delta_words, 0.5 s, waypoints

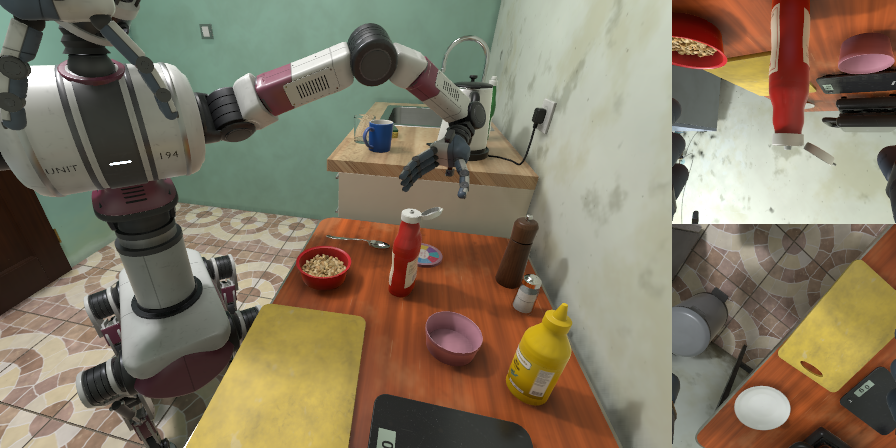R -276 68 393, 0 100 0, 85 0 52, 126, tips 0 -75 145, 23 74 147, 0 74 147, -23 74 147. L 231 291 708, -48 52 -71, 81 -4 -58, 121, tips 0 69 147, 23 -69 148, 0 -69 148, -23 -69 148. Camera 496, 0 49 87, 100 -1 0

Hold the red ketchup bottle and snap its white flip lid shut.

R down 1 L left 20 down 39 near 41 ccw 5 tipleft 3 close 5t500493501i500502501m500502501r500502501
